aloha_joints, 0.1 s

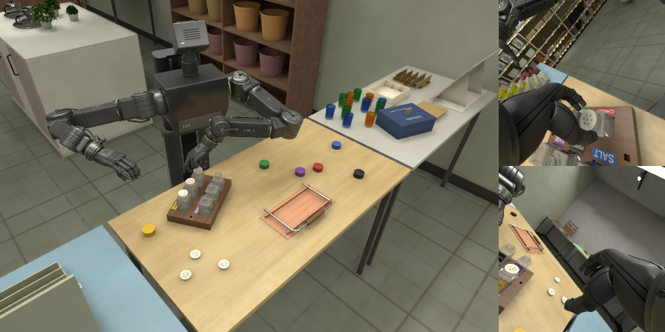R joints -66 69 81 122 -54 48 142, 399 -361 252, 39 32 -87, 66 56 50, 55, tips 13 6 105, 18 73 106, 3 73 105, -10 73 102, -23 75 92. L joints 76 20 -82 126 75 -64 10, 294 -96 114, 0 0 -100, 11 99 0, 46, tips 13 -10 105, 20 -69 106, 5 -68 106, -8 -34 56, -18 -33 50. Torso joints 654. Base. Camera 1330 -464 970, -68 40 -61, 49 87 2
[1.318, 0.345, -1.432, 2.206, 1.300, -1.109, 0.167, 0.57, 0.013, -0.010, 0.105, 0.020, -0.069, 0.106, 0.005, -0.068, 0.106, -0.008, -0.034, 0.056, -0.018, -0.033, 0.050, -1.149, 1.196, 1.421, 2.135, -0.943, 0.841, 2.479, 0.68, 0.013, 0.006, 0.105, 0.018, 0.073, 0.106, 0.003, 0.073, 0.105, -0.010, 0.073, 0.102, -0.023, 0.075, 0.092, 0.654, 0.000, 0.000, 0.000]

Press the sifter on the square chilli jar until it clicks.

[1.307, 0.340, -1.404, 2.207, 1.296, -1.074, 0.169, 0.57, 0.013, -0.009, 0.105, 0.019, -0.069, 0.106, 0.005, -0.068, 0.106, -0.008, -0.034, 0.056, -0.018, -0.033, 0.051, -1.149, 1.196, 1.421, 2.135, -0.943, 0.841, 2.479, 0.68, 0.013, 0.006, 0.105, 0.018, 0.073, 0.106, 0.003, 0.073, 0.105, -0.010, 0.073, 0.102, -0.023, 0.075, 0.092, 0.654, 0.000, 0.000, 0.000]
